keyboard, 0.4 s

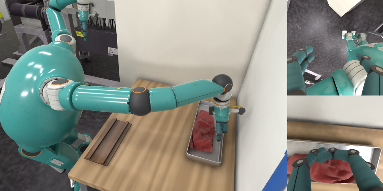R 325 652 612, 19 98 -8, -21 -4 -98, 19, tips 0 -32 145, 12 -22 102, -12 31 147. L -344 482 1230, -9 99 -3, 25 -1 -97, 106, tips 0 62 145, 12 -61 146, -12 -61 146. Base. Camera 1583, 1 60 80, 100 -1 0

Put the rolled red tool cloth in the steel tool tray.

R> f3 index 0 0 -2
